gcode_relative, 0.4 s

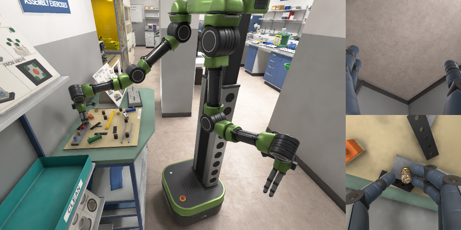R 730 -198 51, 0 0 -100, -18 98 0, 24, tips 0 -21 145, 12 20 146, -12 20 146. L -59 577 49, -4 6 -100, -95 -33 2, 126, tips 0 75 145, 12 -74 147, -12 -74 147. Base. Camera 532 863 649, -31 -80 -51, -94 35 2

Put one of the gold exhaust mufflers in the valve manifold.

T1 G91 G1 X-0.4 Y0.2 Z-1.2 A0.0 B0.0 C0.0 S14.2
T1 M100 (thumb) 0.0 5.3 0.5
T1 M100 (index) 0.0 -4.6 0.0
T1 M100 (middle) 0.0 -4.6 -0.1
